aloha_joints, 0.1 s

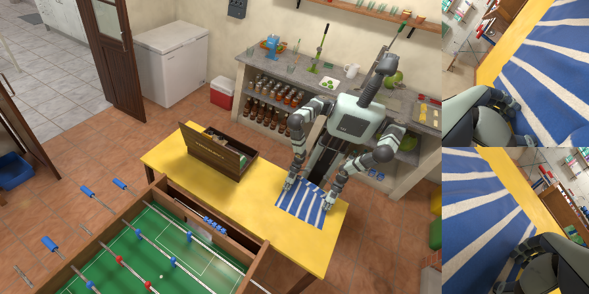R joints 99 21 20 116 18 52 -10, 423 -200 13, 0 0 -100, 100 -8 0, 40, tips 13 13 105, 17 66 106, 3 65 105, -11 66 102. L joints 98 -10 29 103 36 39 15, 442 37 12, 0 1 -100, -100 9 0, 40, tips 12 -13 104, 18 -65 105, 3 -66 105, -11 -66 102. Torso joints 811. Base. Camera 1493 -278 1281, -65 -26 -71, -44 89 8
[1.717, -0.182, 0.499, 1.801, 0.629, 0.689, 0.257, 0.50, 0.012, -0.013, 0.104, 0.018, -0.065, 0.105, 0.003, -0.066, 0.105, -0.011, -0.066, 0.102, 1.735, 0.366, 0.350, 2.028, 0.311, 0.906, -0.174, 0.50, 0.013, 0.013, 0.105, 0.017, 0.066, 0.106, 0.003, 0.065, 0.105, -0.011, 0.066, 0.102, 0.811, 0.000, 0.000, 0.000]

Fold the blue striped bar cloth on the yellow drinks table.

[1.712, -0.182, 0.495, 1.794, 0.620, 0.683, 0.249, 0.47, 0.012, -0.016, 0.104, 0.018, -0.064, 0.106, 0.003, -0.064, 0.106, -0.011, -0.064, 0.102, 1.731, 0.364, 0.349, 2.020, 0.309, 0.895, -0.176, 0.47, 0.012, 0.015, 0.105, 0.018, 0.065, 0.106, 0.003, 0.064, 0.106, -0.011, 0.064, 0.102, 0.810, 0.000, 0.000, 0.000]
